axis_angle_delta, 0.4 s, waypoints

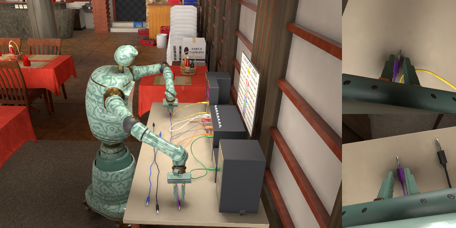R 500 -742 38, 3 -50 -86, -100 -9 2, 24. L 414 254 42, -5 50 -87, 100 9 0, 20. Base. Camera 503 -1852 1013, -4 90 -43, 100 4 0

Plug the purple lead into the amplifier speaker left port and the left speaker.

right position: 0.0 0.0 -2.3; rotation: 0.09 -0.01 -1.00 0.5
left position: 0.1 -0.4 -2.5; rotation: -0.06 -0.21 -0.98 0.3
base: 0.0 0.0 0.0
